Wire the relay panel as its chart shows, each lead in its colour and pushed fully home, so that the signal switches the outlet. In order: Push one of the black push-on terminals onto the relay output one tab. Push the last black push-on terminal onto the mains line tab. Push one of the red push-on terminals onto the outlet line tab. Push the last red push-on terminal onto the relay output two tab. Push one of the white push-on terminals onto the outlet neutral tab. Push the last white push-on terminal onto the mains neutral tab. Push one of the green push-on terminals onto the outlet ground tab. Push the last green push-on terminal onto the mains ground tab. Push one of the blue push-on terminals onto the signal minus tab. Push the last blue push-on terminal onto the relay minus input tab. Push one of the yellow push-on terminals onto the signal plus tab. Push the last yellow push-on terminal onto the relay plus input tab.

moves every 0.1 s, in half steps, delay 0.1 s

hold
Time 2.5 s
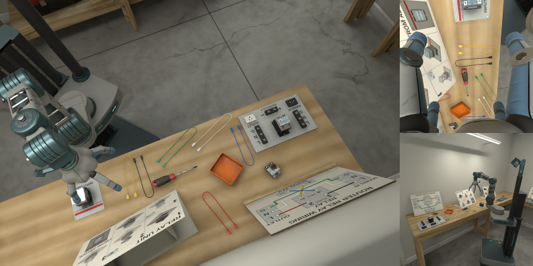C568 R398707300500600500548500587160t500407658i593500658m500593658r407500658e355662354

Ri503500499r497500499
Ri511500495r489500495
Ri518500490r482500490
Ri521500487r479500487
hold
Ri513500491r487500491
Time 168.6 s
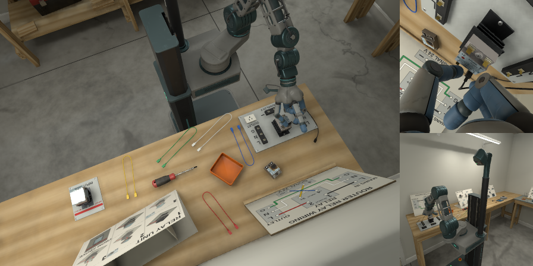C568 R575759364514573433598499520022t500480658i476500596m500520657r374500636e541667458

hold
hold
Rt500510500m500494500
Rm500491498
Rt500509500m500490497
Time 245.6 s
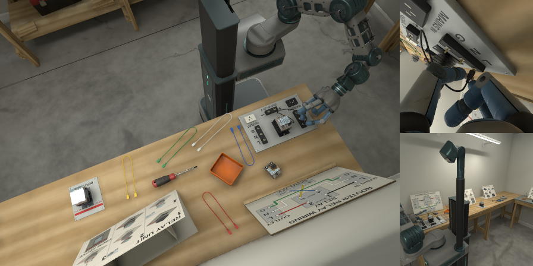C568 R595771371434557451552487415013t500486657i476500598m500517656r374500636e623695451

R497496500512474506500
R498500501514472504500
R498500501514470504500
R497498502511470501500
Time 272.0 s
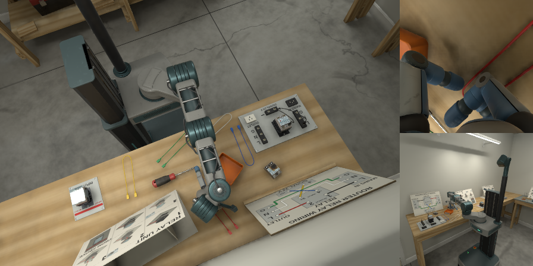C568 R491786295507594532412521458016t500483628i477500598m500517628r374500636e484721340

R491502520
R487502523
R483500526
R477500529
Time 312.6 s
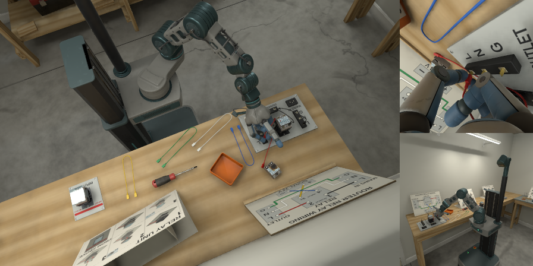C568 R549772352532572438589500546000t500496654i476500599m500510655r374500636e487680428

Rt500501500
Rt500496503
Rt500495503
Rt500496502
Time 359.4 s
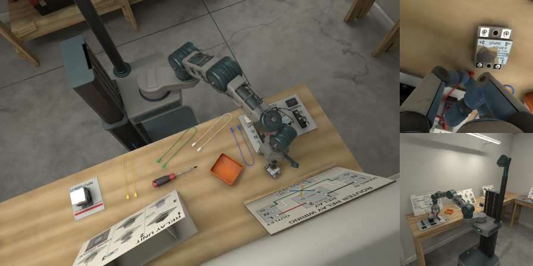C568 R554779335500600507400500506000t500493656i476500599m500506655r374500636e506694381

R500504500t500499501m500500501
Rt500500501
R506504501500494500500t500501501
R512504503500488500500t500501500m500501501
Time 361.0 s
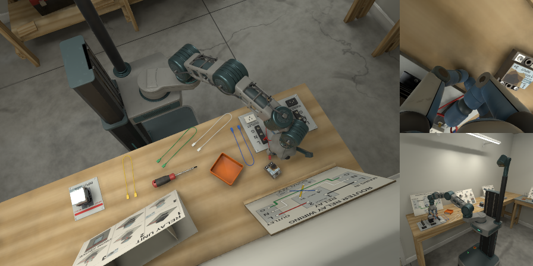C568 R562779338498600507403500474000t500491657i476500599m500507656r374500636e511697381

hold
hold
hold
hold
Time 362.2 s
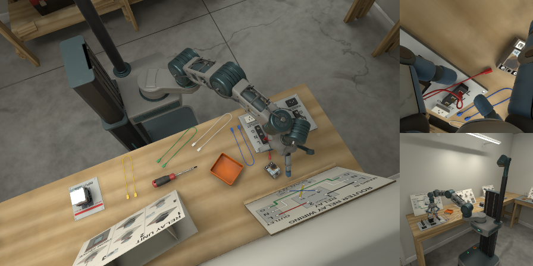C568 R560770342494598517404499472034t500473628i623500639m500526628r376500638e508693371

R489496506t500503498i499500500m500496497r502500502
Rt500504500i500500499m500497500r500500501
R498502501503500500500t500503498i498500501m500495497r502500502
Rt500507495i497500503m500490493r506500505
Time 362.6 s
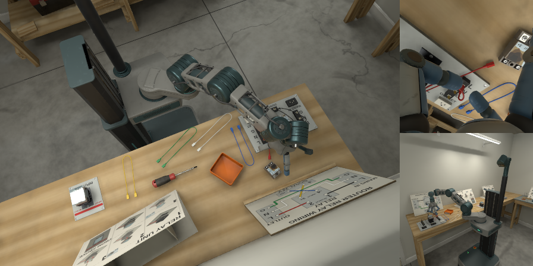C568 R559769343494598520404500472020t500480627i623500639m500519626r377500639e507692369

Rt500501500i501500500m500499500r500500499
R500500503t500502499i500500501m500497498r503500502
Rt500498504i502500498m500505505r496500497
hold
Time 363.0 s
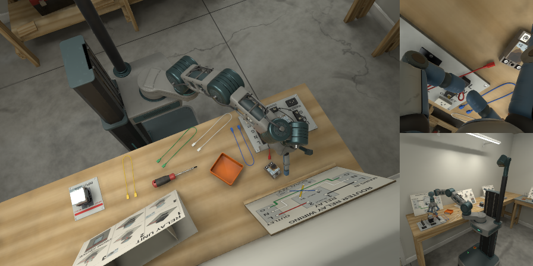C568 R558769343494598521404500472011t500484625i623500639m500514624r379500640e507692367

hold
hold
hold
hold
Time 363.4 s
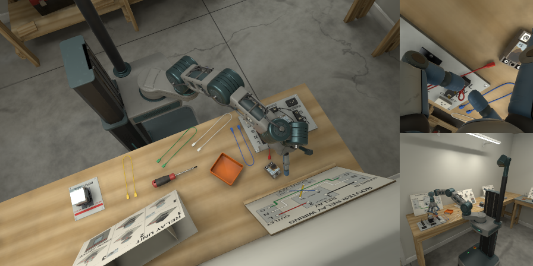C568 R558769343494598521404500472015t500483628i624500638m500517627r376500638e507692367

hold
Ri497500503r495500495
Ri486500511
Ri489500509
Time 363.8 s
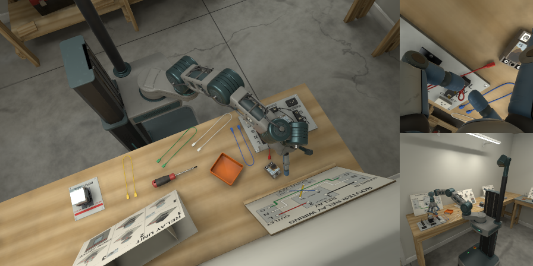C568 R558769343494598521404500472015t500483628i623500639m500517627r375500638e507692367

Ri486500510
Ri485500509
Ri485500509
Ri485500508
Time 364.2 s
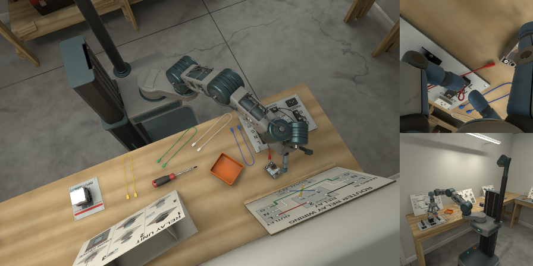C568 R558769343494598521404500472015t500483628i608500650m500517627r371500633e507692367

Ri484500507
Ri484500506
Ri484500506
Ri483500505
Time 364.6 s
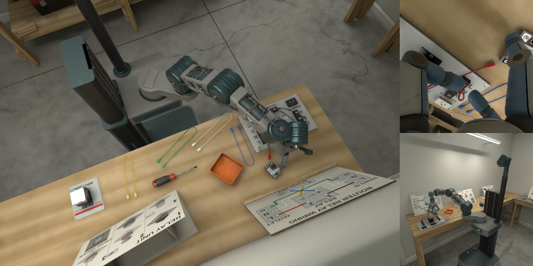C568 R558769343494598521404500472015t500483628i590500660m500517627r371500633e507692367

Ri483500504
Ri483500503
Ri483500502
Ri483500501
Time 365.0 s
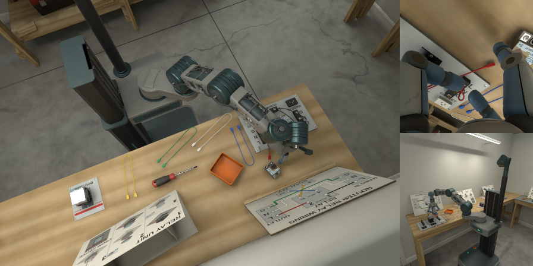C568 R558769343494598521404500472015t500483628i570500665m500517627r371500633e507692367

Ri483500501
Ri483500500
Ri483500499
Ri483500498
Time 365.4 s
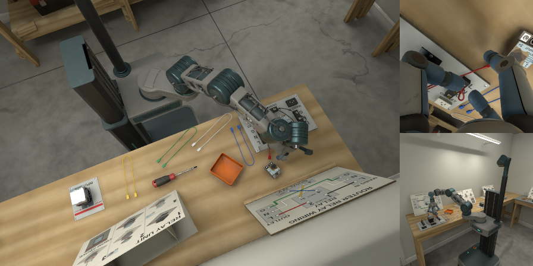C568 R558769343494598521404500472015t500483628i551500666m500517627r371500633e507692367

Ri483500497
Ri483500497
Ri484500496
Ri484500495
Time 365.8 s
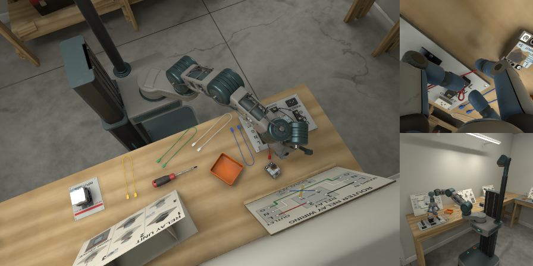C568 R558769343494598521404500472015t500483628i531500664m500517627r371500633e507692367

Ri484500494
Ri485500494
Ri485500493
Ri486500492
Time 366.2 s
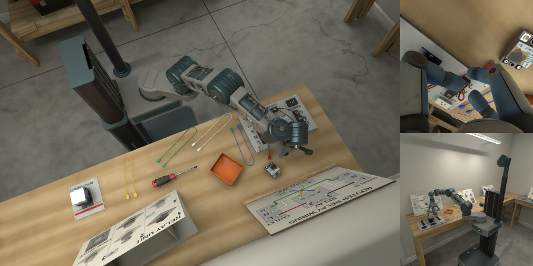C568 R558769343494598521404500472015t500483628i513500658m500517627r371500633e507692367

Ri486500491
Ri486500491
Ri487500490
Ri488500490
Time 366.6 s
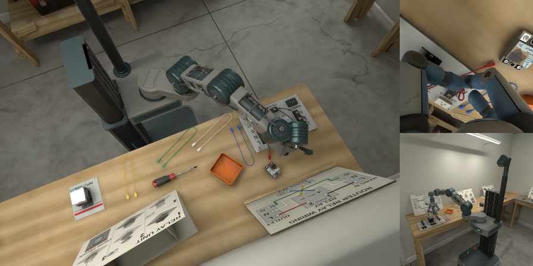C568 R558769343494598521404500472015t500483628i496500649m500517627r371500633e507692367

Ri490500490
Ri492500491
Ri494500492
R500504500500504500500i496500496r498500498
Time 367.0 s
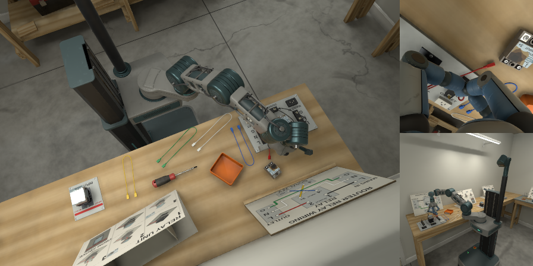C568 R558769343494598521404500472016t500483628i485500639m500518628r371500633e507692367

R496510501497510500500i497500496
R493518501497518500500i497500496e496488531
R490522503496524501500i497500497e495482529
R486524496494528499500i497500497r499500499
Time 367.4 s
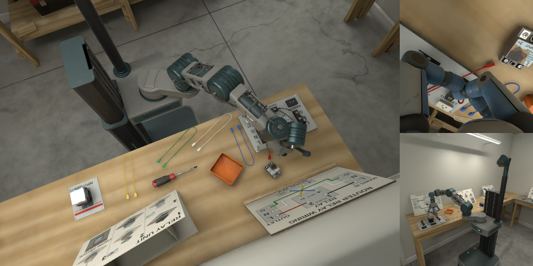C568 R558771343496598521402500479016t500483628i482500635m500518628r370500632e506691371

R488526497494528499500i498500497
R490526500494524499500
R493526498496516501500
R497526500497508500500i498500497
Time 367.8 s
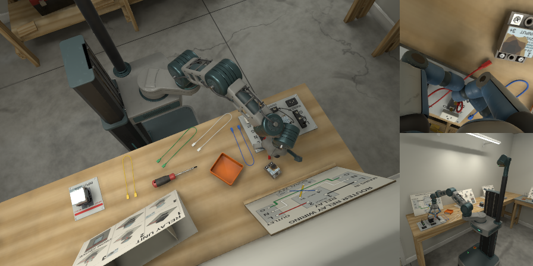C568 R555777342500598518400500499016t500483628i481500633m500518628r369500631e505689375

R498528501
R501528502
R500528500i498500497
R503522500
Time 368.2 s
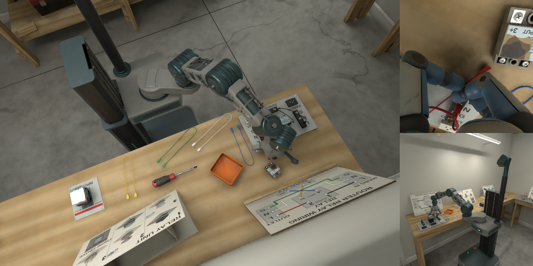C568 R555782342501598517400500502016t500483628i480500632m500518628r369500631e506690375

R506514501500496500500
R514508502500490500500i499500498
R520506502500484500500
R522504503500480500500i500500499
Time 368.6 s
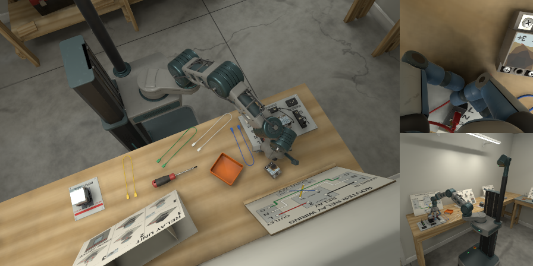C568 R556785342500598518400500499016t500483628i478500627m500517627r369500631e507692374

R522502503500480500500i500500499
R520502499500482500500
R516502495500486500500i501500499
R510502487
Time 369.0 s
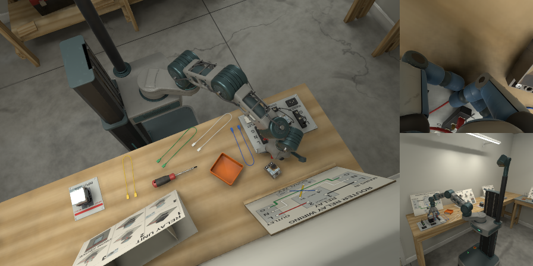C568 R560786342497598518401500485016t500483628i477500625m500518628r369500631e510696373

R507502479i500500499
R504500479i500500498
R504500479
R503500482
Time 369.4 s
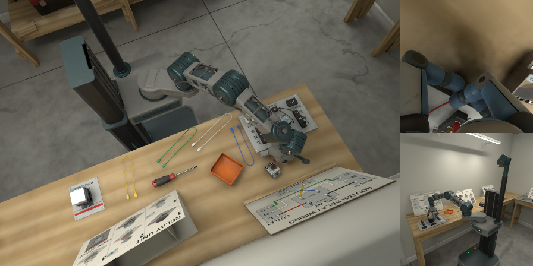C568 R562786339497598517402500482016t500483628i477500624m500518628r369500631e511699370

R503500482i500500498
R501500489
R501502494i499500498
Ri499500498
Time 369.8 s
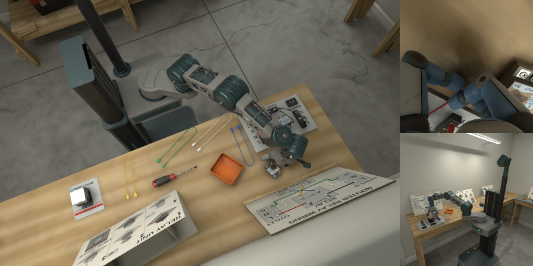C568 R563786336497598517402500482016t500483628i477500621m500518628r369500631e511701367

Ri499500498
hold
Ri500500498
hold
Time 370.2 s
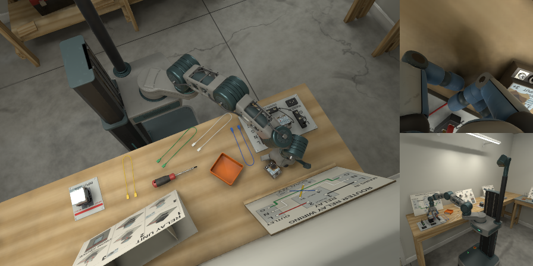C568 R563787335497598517402500482016t500483628i476500619m500518628r369500631e511702366

Ri500500498
Ri500500498
Ri500500498
Ri500500498
Ri500500498
Ri500500498
Ri500500498
Ri500500498
Ri500500498
Ri500500498
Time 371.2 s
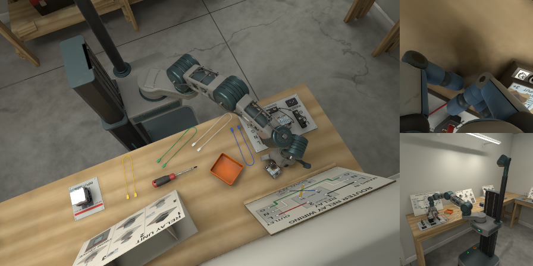C568 R563787335497598517402500482016t500483628i476500613m500518628r369500631e511702366

Ri500500498
Ri500500498
Ri500500498
Ri500500498
R500502500i500500498
Ri500500498
Ri500500498
Ri500500498
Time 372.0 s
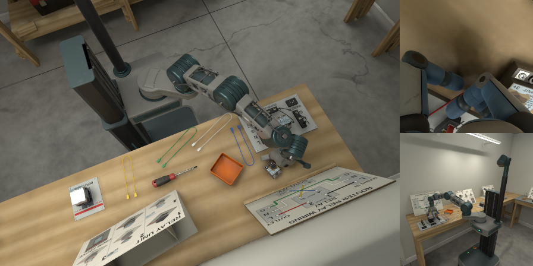C568 R563787335497598517402500482016t500483628i476500609m500518628r369500631e511702366

Ri500500498
Ri500500498
Ri500500498
Ri500500498
Rt500503502i500500498m500498501
Ri500500498
Ri500500498
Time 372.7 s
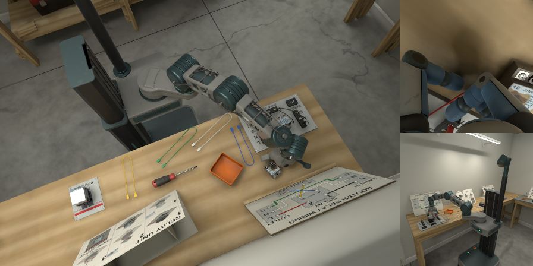C568 R563787335497598517402500482015t500483628i476500605m500517628r369500631e511702366

Ri500500498
Ri500500498
Ri500500498
Ri500500498
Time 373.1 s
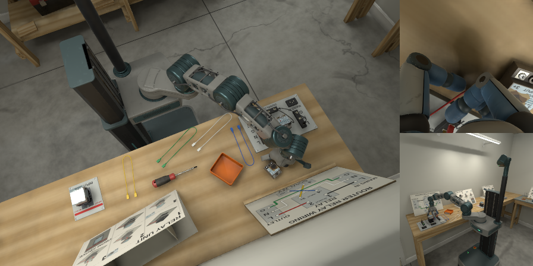C568 R563787335497598517402500482011t500486629i476500603m500516628r369500631e511702366

Ri500500498
Ri500500498
hold
Ri500500498
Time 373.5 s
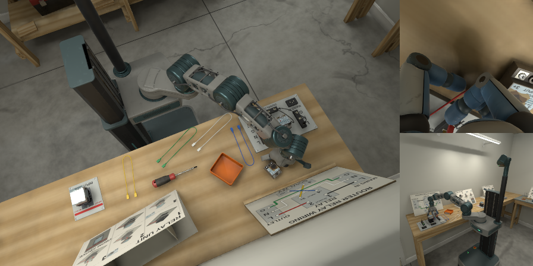C568 R563787335497598517402500482010t500486629i476500601m500516628r369500631e511702366

hold
hold
Ri500500499
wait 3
R498500501
R500498500
R500492500
R501486502
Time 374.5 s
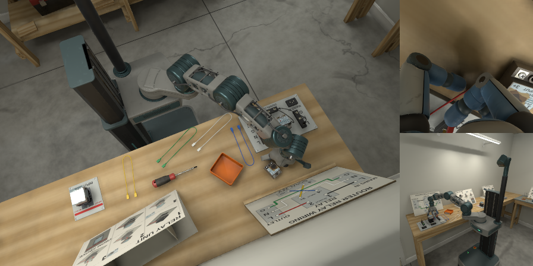C568 R563786335497598517402500482011t500486629i476500599m500516629r369500631e511701366

R504478502
R507474502
R508474504
R508476504
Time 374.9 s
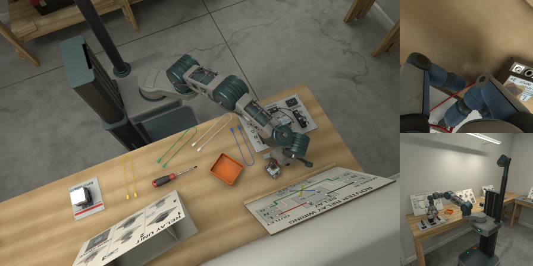C568 R564782335497598517402500482011t500486630i476500599m500516629r369500631e511700366

R505480503
R504488502
R501494502
hold
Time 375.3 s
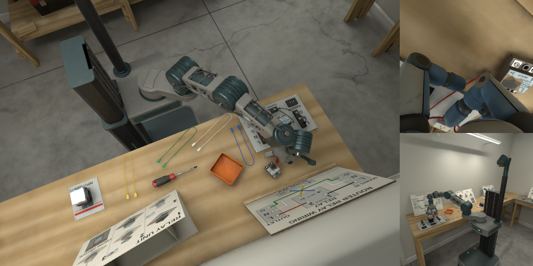C568 R565778336497598517402500482011t500486630i476500599m500516629r369500631e511700365

hold
hold
R492504506r502500502
R483508514
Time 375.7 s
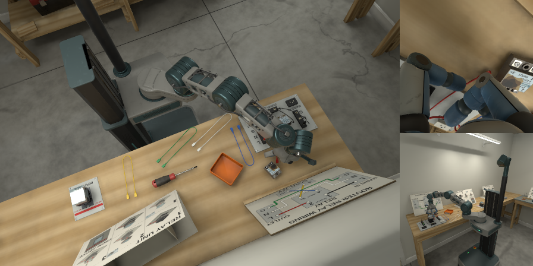C568 R565778336497598517402500482011t500486630i476500599m500516629r369500631e511700364

R479512519r502500502
R481518515r503500503e498492532
R488522507
R497524505498498501500
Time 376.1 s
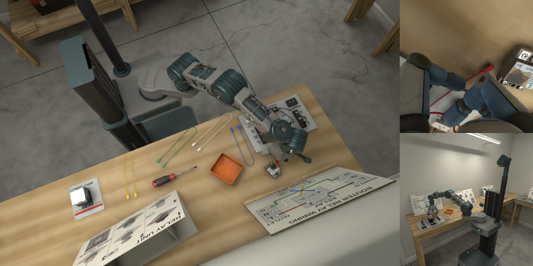C568 R561781339497598518402500482011t500486630i476500599m500516629r372500634e510697370

R501524502
R503522500499498498500
R510514503499492498500
R514506504500486500500
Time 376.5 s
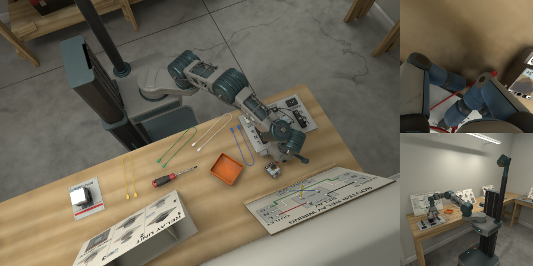C568 R561786340497598517402500481011t500486630i476500599m500516629r373500635e511698372

R521500507500480500500
R525498509500476500500
R526500510500474500500
R525500509500472500500
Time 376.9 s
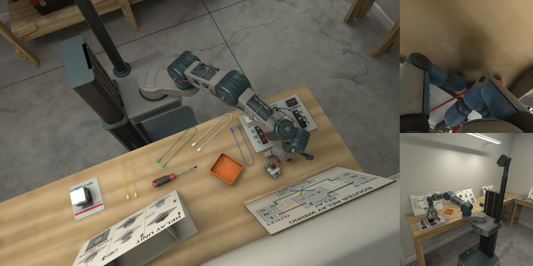C568 R565786341495598517405500468011t500486629i476500599m500516629r373500635e514701371

R523500507500474500500
R522498505500478500500
R514490504500488500500
R504480502499496498500
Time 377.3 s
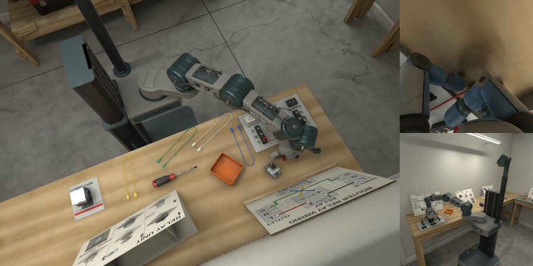C568 R570786342491598515413500451011t500486630i476500599m500516629r373500635e517706370

R496470498
R493464495496500498500
R493460485494502499500
R493458482494502502500
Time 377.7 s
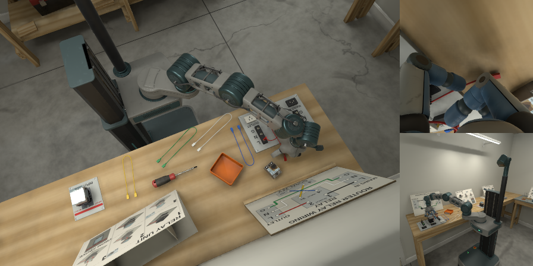C568 R570780342492599514414500449011t500486630i476500599m500516629r373500635e516703371

R494464477494502502500
R495472478494502502500
R497482490
hold
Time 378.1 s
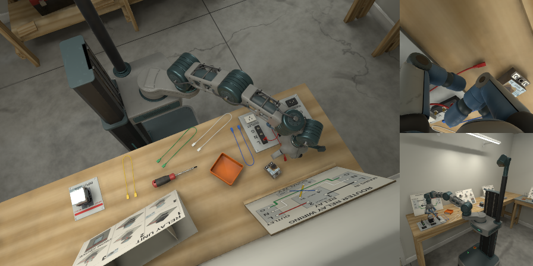C568 R568773337492599510413497451011t500486630i476500599m500516629r373500635e515701372

hold
hold
hold
hold
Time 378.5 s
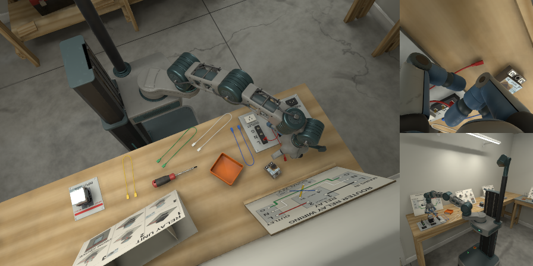C568 R568772337491599509413497451011t500486630i476500599m500516629r373500635e516701373

hold
hold
R502506496500504500500
R501512492498508501500
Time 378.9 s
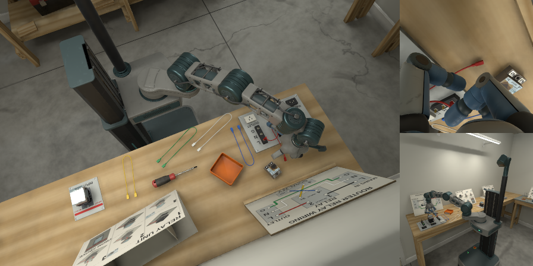C568 R568772337491599509413497451011t500486630i476500599m500516629r373500635e516701373

R502524486498514504500
R504532486498520504500
R505536481498522504500
R503534482498518504500
